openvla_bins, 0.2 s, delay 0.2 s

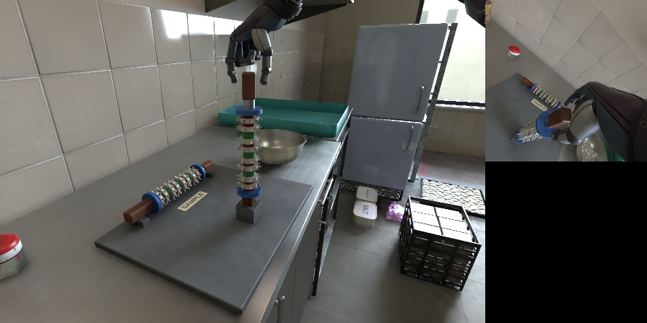R 10 -152 486, 1 92 40, -86 -20 47, 31, tips 11 10 104, 13 69 105, 5 36 59, -8 33 52, -18 33 46. Base. Camera 372, -1 -92 -40

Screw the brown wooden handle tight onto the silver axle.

129 122 126 128 128 128 97 128 128 128 128 128 128 128 128 128 127 129 129 128 128 131 128 128 128
